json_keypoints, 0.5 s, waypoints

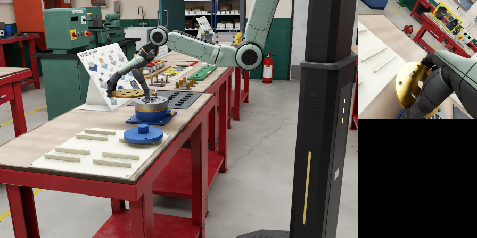R 550 293 123, 0 2 -100, 89 46 1, 115, tips 19 -16 145, 27 135 142, 6 133 146, -16 130 143. Base. Camera -507 1352 490, 58 -76 -30, -80 -60 -2
{"arm": {"points": [549.8, 290.8, 242.8, 490.4, 262.1, 121.8, 610.2, 324.9, 123.8], "thumb": [18.9, -16.1, 144.8], "index": [27.5, 135.0, 142.2], "middle": [5.5, 133.2, 145.9], "ring": [-16.2, 129.8, 143.4]}, "base": [0.0, 0.0, 0.000]}

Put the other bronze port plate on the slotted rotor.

{"arm": {"points": [546.8, 194.8, 248.2, 480.2, 197.9, 127.7, 615.3, 194.6, 128.8], "thumb": [16.0, 10.1, 148.9], "index": [27.2, 120.6, 146.6], "middle": [5.5, 122.0, 147.5], "ring": [-14.6, 122.7, 145.3]}}
